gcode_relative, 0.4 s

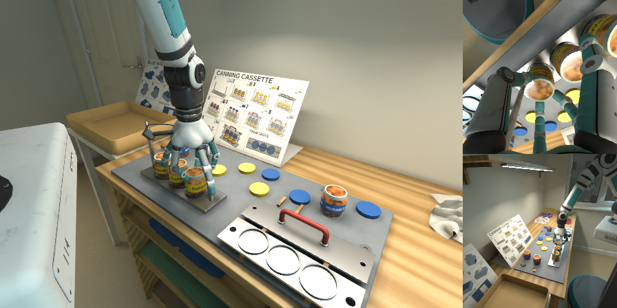R 398 256 912, 0 0 -100, 94 34 0, 46, tips 0 -31 147, 94 -30 143, 18 25 147, -18 25 146, -93 -30 143. Base. Camera 227 -247 1252, 43 76 -48, 87 -49 -1

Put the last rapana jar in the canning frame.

G91 G1 X-0.3 Y-0.2 Z-0.2 A0.0 B0.0 C0.0 S52.3
M100 (thumb) 0.0 -10.4 2.2
M100 (middle) 5.6 9.5 2.3
M100 (ring) -4.4 6.5 1.5
